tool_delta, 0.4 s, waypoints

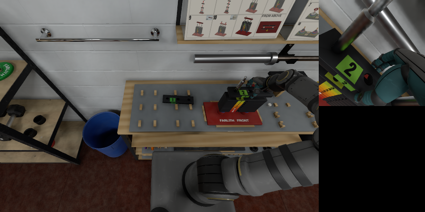R 444 551 438, 4 100 -1, 4 0 100, 48, tips 13 10 105, 18 70 105, 3 72 105. Base. Head 0 57. Camera 787, 0 84 54, 100 0 0

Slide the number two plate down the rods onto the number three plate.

R501500522500499501485t503541485i500473494m500482496 B500500500
